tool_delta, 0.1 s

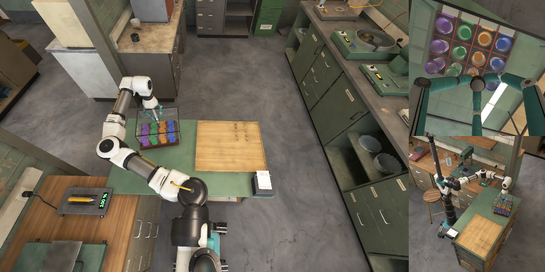R -309 860 656, 0 100 0, 100 0 -6, 20, tips 0 -15 199, 15 9 200, -14 8 199. Base. Head -88 58. Camera 1078, 0 85 52, 100 0 0

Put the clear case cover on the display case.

R507469507501500499485t500517494i478487491m521488491 B500500500 E500500
